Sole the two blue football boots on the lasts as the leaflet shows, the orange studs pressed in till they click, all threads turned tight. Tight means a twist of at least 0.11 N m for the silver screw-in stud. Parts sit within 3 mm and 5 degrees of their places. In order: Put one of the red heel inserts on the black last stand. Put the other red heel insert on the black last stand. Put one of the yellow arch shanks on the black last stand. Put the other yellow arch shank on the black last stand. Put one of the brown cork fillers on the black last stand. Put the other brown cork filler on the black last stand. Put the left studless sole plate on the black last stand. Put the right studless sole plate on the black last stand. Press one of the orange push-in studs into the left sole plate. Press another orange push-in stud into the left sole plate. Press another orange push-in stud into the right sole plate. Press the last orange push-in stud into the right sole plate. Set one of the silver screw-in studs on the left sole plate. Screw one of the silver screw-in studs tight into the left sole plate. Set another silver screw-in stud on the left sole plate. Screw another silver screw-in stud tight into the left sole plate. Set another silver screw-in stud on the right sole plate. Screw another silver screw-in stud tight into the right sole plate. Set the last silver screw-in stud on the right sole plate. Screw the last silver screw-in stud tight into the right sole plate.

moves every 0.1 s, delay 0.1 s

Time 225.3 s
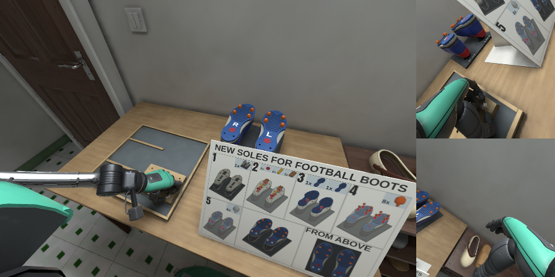C545 R613503299500600500535500594096t515488623i521606624m504606625r487607622l472604602e604488199 L458634312500600500420500439015t517474607i517433608m506456574r490460566l478461560e375537268 E520539

Lt500497499i500503500
L500500500t501495499i501505500
Lt501495500
Li500505500
Li500505500
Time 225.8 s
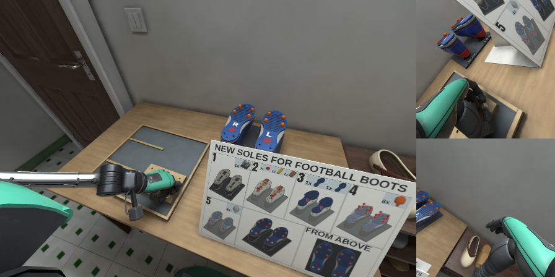C545 R613503299500600500535500594096t515488623i521606624m504606625r487607622l472604602e604488199 L458634312500600500420500439009t517470606i518437608m506456574r490460566l478461560e375537268 E520539

Lt500499500i500505500
Lt500498500i501505500
Lt500500499i500501499
Lt500496497i501503497m500500498r500500498l501500498
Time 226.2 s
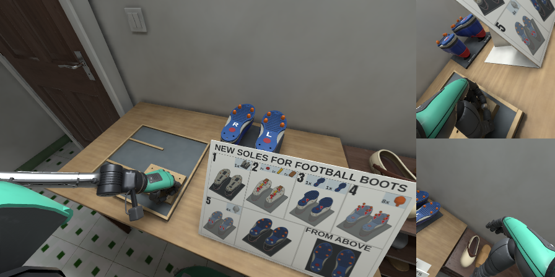C545 R613503299500600500535500594096t515488623i521606624m504606625r487607622l472604602e604488199 L458634312500600500420500439005t518469607i518441608m506456574r490460566l478461560e375537268 E520539

Lt501493496i501506496m500500497r500500497
L500499500m500500497l501500497
L500495500t500493498i501508497m500500497r500500497
L500491500m500500497r500500497l501500497
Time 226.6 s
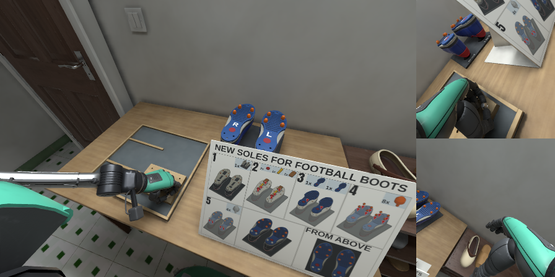C545 R613503299500600500535500594096t515488623i521606624m504606625r487607622l472604602e604488199 L458634312500600500420500439004t518467606i518441607m506456571r490460563l479461557e375537268 E520539

L500488500m500500497
L500487500t501493497m500500497r500500497l500500498
L501482500m500500497l500500498
L502477502e496494489
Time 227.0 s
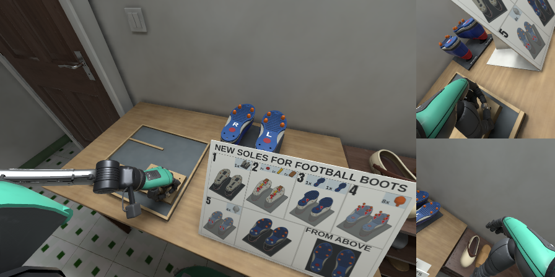C545 R613503299500600500535500594096t515488623i521606624m504606625r487607622l472604602e604488199 L458630312500600500420500439004t518467607i518441608m507456568r490460560l479461555e375535266 E520539

L505475507500497500500m500500497r500499498l500499498
L510475512500493500500
L517472520500490500500
L522467527500487500500m500499498r500499498l500499499
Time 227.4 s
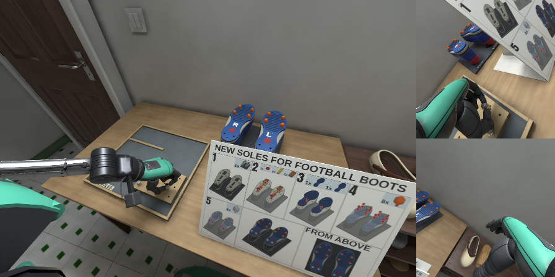C545 R613503299500600500535500594096t515488623i521606624m504606625r487607622l472604602e604488199 L460620314500600500423500436004t518467607i518441608m507456564r490459558l479460552e374534264 E520539

L525464530500486500500
L525463530500486500500
L526462528500485500500r499498499l500499499
L527462527501485500500
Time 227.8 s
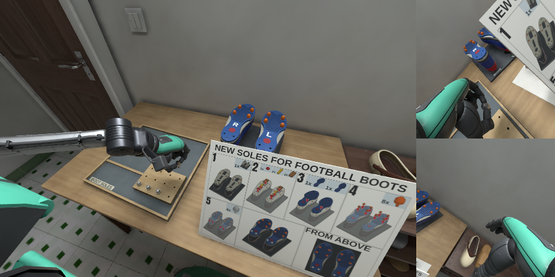C545 R613503299500600500535500594096t515488623i521606624m504606625r487607622l472604602e604488199 L470604326500600500438500422004t518467607i518441608m507455562r490458556l478459551e378538274 E520539

L528462525501485500500
L529462523500485500500
L530467520500485500500e534500539
L532475517500485501500
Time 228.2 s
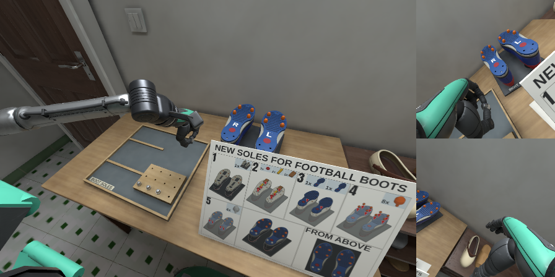C545 R613503299500600500535500594096t515488623i521606624m504606625r487607622l472604602e604488199 L482588337501600500457500410004t518467607i518441608m507455562r489457556l478458551e388541290 E520539

L535490512501484501500
L538503508501483500500
L539511506500483500500
L540512506500483500500
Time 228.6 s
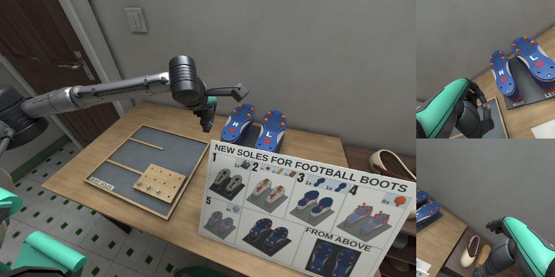C545 R613503299500600500535500594096t515488623i521606624m504606625r487607622l472604602e604488199 L497582343501600500480500402004t518467607i518441608m507455562r489457556l478458551e406542306 E520539

L539512505501482500500e552506519
L539512503501482500500e554504515
L541511500501483500500
L544512497500482500500
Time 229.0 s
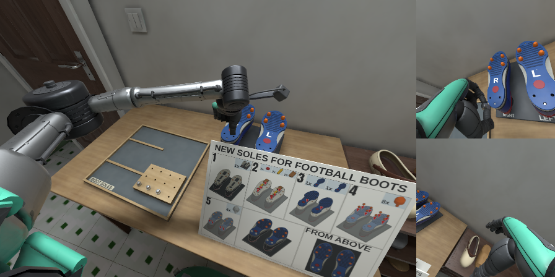C545 R613503299500600500535500594096t515488623i521606624m504606625r487607622l472604602e604488199 L514588345501600500506500400004t518467607i518441608m507455562r489457556l478458551e429545314 E520539

L546512494500482500500t500494497i502508495
L546512490501483500500
L541513489501484500500e555501491
L534514489500486500500e547495489
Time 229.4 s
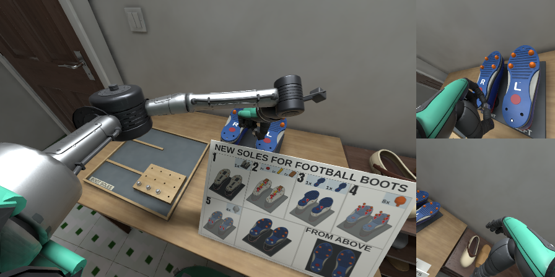C545 R613503299500600500535500594096t515488623i521606624m504606625r487607622l472604602e604488199 L533593342501600500532499405004t518467606i519441608m507455562r489457556l478458551e455549314 E520539

L525515492500490500500e534497490
L516515495501495500500
L507510497
hold
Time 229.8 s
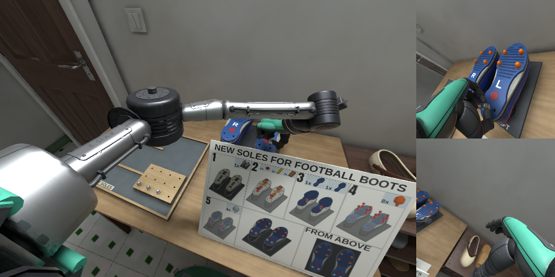C545 R613503299500600500535500594096t515488623i521606624m504606625r487607622l472604602e604488199 L545600339500600500547500411004t518467606i519441608m507455562r489457556l478458551e471549310 E520539

L500500500500500499500
hold
hold
L499502500
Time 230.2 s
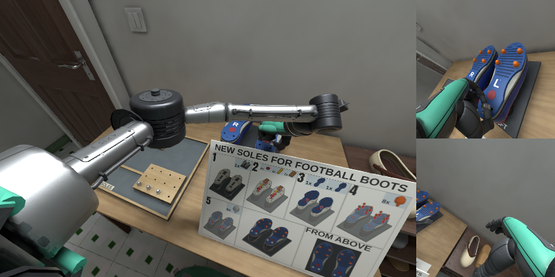C545 R613503299500600500535500594096t515488623i521606624m504606625r487607622l472604602e604488199 L545600339501600500547500412004t518467606i519441608m507455562r489457556l478458551e472549310 E520539

L499505500
L499506500
L500505500
L500503500
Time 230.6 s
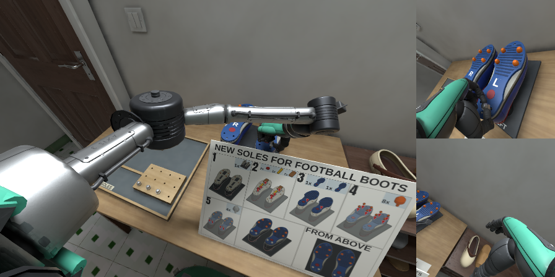C545 R613503299500600500535500594096t515488623i521606624m504606625r487607622l472604602e604488199 L545602339501600500547500412004t518467606i519441608m507455562r489457556l478458551e471550310 E520539

hold
hold
hold
L500502500
L500504499
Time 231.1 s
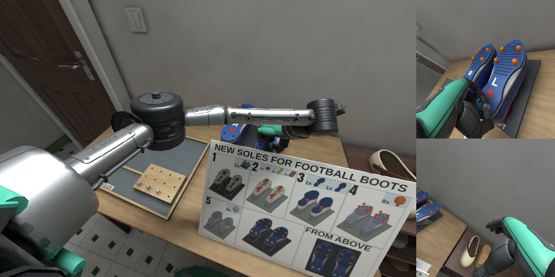C545 R613503299500600500535500594096t515488623i521606624m504606625r487607622l472604602e604488199 L545603339501600500547500412004t518467606i519441608m507455562r489457556l478458551e471550310 E520539

L500505499
L500505500
hold
hold
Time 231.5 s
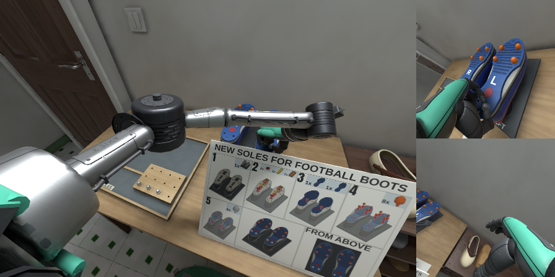C545 R613503299500600500535500594096t515488623i521606624m504606625r487607622l472604602e604488199 L545605339501600500547500412004t518467606i519441608m507455562r489457556l478458551e471551309 E520539

hold
L500500500500523500500t500491496i501511494
L500501501500545500500e460492515
L500501500500554500500
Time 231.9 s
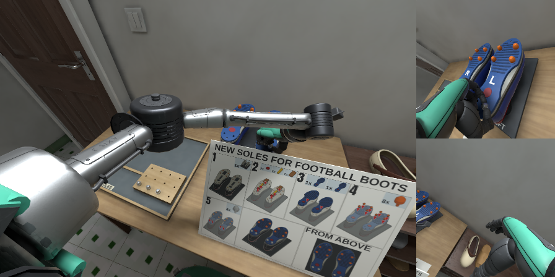C545 R613503299500600500535500594096t515488623i521606624m504606625r487607622l472604602e604488199 L545606339501600500535500406004t518467606i518441608m507455562r489457556l478458551e468551311 E520539

L500501500500555500500t501491495i502511493
L500501499500556500500e455493506
L500501499500555500500
L500501499500551499500e470494501
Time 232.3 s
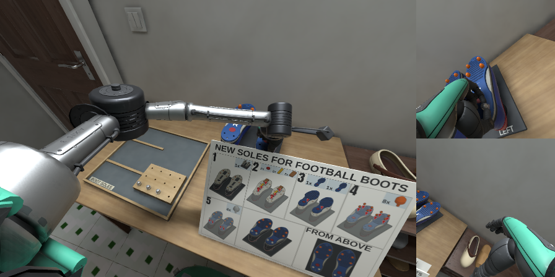C545 R613503299500600500535500594096t515488623i521606624m504606625r487607622l472604602e604488199 L546606339500600500457500410004t519467606i518441608m507455562r489457556l478458551e449548315 E520539

L500501498499547499500e481491501
L500501498500544500500
L500501499500542499500
L500501499500540499500
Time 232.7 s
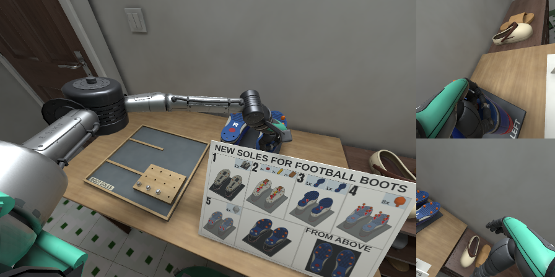C545 R613503299500600500535500594096t515488623i521606624m504606625r487607622l472604602e604488199 L546606340500600500408500460004t519467606i518441608m507455562r489457556l478458551e441545316 E520539

L500500499500531499500
L500500499500519499500t500492496i502511494
L500500499500509500500t500496499i501505498
Lt500501500i500499500
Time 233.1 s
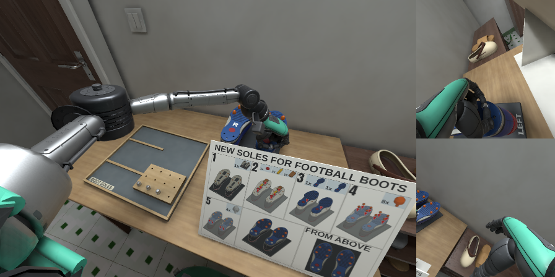C545 R613503299500600500535500594096t515488623i521606624m504606625r487607622l472604602e604488199 L546606340501600500400501504004t519467606i518441608m507455562r489457556l478458551e443549315 E520539

hold
L499501499t500502500i500498500
L499501499500489500500t500503500i499498500e496492502
L499500500500473500500t500504501i499496500e490488502
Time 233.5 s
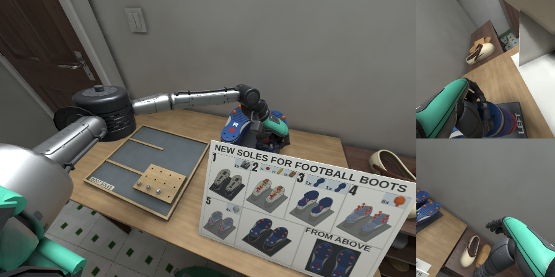C545 R613503299500600500535500594096t515488623i521606624m504606625r487607622l472604602e604488199 L546606339501600500400501506006t519468606i518439608m507455562r489457556l478458551e443549315 E520539

L499499500500463500500t499505501i499493500m500501505r500502504l501502504
L499499499500460500500t499503500i499493500m500501506r500501504l500501503
L500499500500458500500m500499507r500502507l501502506
L501499500500455500500i500499500m500500506r500500504
